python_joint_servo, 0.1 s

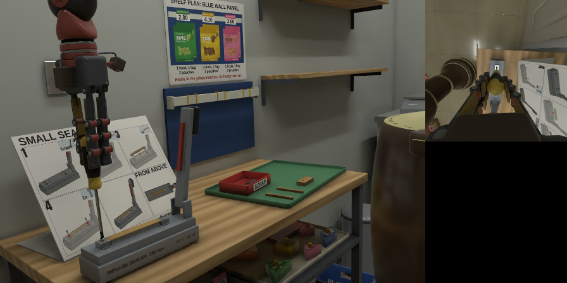R joints -53 32 26 72 0 51 -64, 440 538 243, -1 -1 -100, 89 45 -2, 32. Torso joints 354. Camera -318 636 380, 90 -41 -17, -42 -90 -5
arm.servo_j([-0.918, 0.560, 0.447, 1.261, 0.002, 0.885, -1.124])
arm.gripper.move(0.032)
torso.move(0.354)

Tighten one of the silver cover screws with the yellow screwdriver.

arm.servo_j([-0.915, 0.553, 0.452, 1.268, 0.005, 0.875, -1.627])
arm.gripper.move(0.022)
